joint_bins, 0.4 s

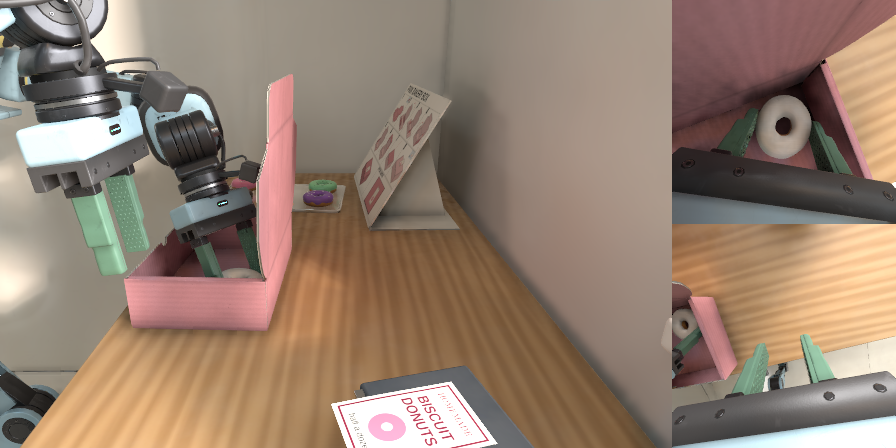R joints 127 56 -91 103 92 -91 49, 529 -314 190, 14 0 -99, -5 -100 0, 40. L joints 106 4 -89 75 65 -65 38, 590 -95 51, 34 -28 -90, -61 -79 1, 62. Torso joints 408. Base. Camera 714 -726 368, 2 94 -35, 100 -2 0

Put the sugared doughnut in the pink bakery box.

128 128 128 128 128 128 128 94 123 126 120 123 124 138 130 184 128 128 128 128
